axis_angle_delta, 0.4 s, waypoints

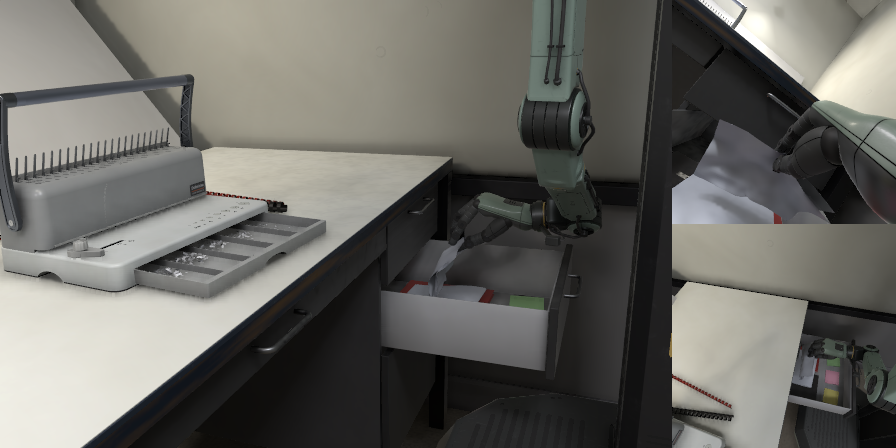R 282 -226 172, 71 0 -70, 70 0 71, 0, tips 20 47 150, 28 64 151, 5 61 151, -16 59 146. Camera -13 1172 619, 37 -89 -27, -92 -38 -3

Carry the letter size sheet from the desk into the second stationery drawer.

position: 3.3 0.0 -4.4; rotation: 0.03 -0.98 -0.18 0.3; thumb: 0.1 1.2 -0.4; index: -0.1 -0.8 -0.3; middle: 0.0 -0.5 -0.3; ring: 0.0 0.0 0.0
